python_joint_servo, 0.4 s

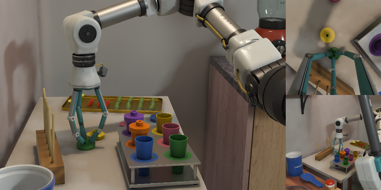R joints -2 123 11 98 -61 74 89, 552 -407 827, 0 0 -100, -26 97 0, 14, tips 0 -11 200, 12 8 200, -12 7 200. Torso joints 130. Camera 657 807 1301, -20 -94 -28, -98 21 1
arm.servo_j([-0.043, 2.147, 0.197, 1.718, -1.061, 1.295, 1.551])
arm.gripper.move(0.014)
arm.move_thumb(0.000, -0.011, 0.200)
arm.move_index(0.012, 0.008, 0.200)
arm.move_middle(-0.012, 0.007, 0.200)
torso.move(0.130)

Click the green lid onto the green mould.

arm.servo_j([-0.030, 2.150, 0.198, 1.716, -1.054, 1.308, 1.550])
arm.gripper.move(0.000)
arm.move_thumb(0.000, 0.000, 0.196)
arm.move_index(-0.002, -0.002, 0.194)
arm.move_middle(0.003, -0.001, 0.194)
